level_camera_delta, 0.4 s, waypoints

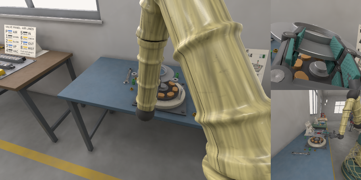R 101 422 623, 25 -8 97, 97 0 -25, 50. Base. Camera 607, 0 62 78, 100 0 0

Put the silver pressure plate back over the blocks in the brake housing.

R558517511506502498500 B500500500
